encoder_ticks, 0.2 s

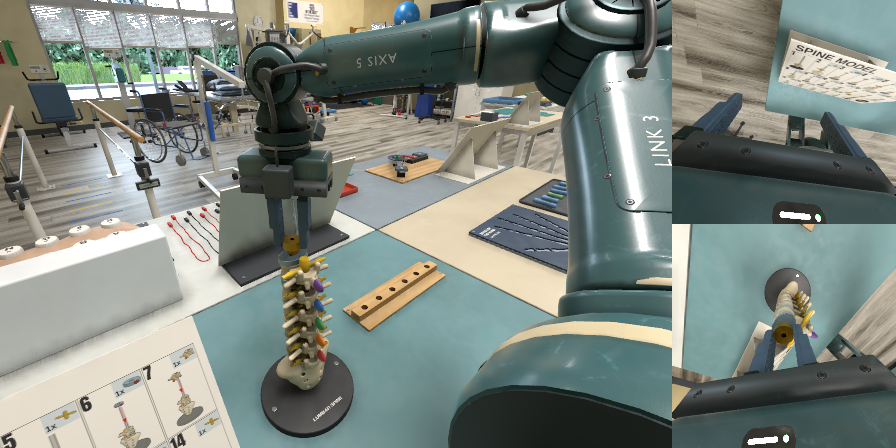R joints -31 137 41 101 -52 83 87, 432 -264 320, 0 0 -100, -76 -65 0, 25. L joints 147 61 -116 108 -57 106 -135, 361 298 381, 0 0 -100, 0 -100 0, 110. Torso joints 326. Base. Head -41 28. Camera 98 -60 543, 67 -58 -46, -65 -76 0
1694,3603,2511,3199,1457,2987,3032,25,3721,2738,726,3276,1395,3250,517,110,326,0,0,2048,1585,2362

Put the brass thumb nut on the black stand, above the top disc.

1696,3609,2505,3197,1456,2982,3355,20,3720,2738,726,3275,1395,3250,517,110,326,0,0,2048,1584,2363
